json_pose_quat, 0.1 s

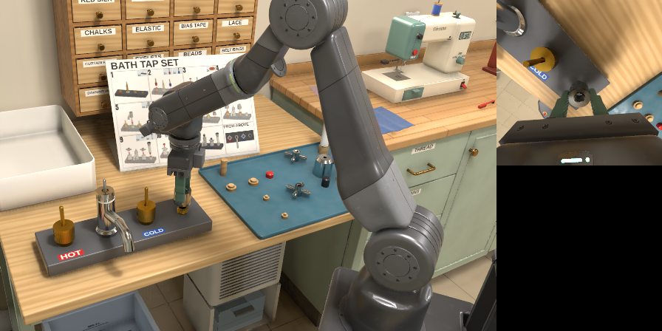R 545 -147 91, 0 0 -100, 18 -98 0, 38. Camera 159 769 760, 22 -83 -51, -95 -30 9
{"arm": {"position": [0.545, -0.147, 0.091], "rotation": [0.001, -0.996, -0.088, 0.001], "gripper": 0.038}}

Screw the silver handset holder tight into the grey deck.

{"arm": {"position": [0.544, -0.148, 0.088], "gripper": 0.000}}
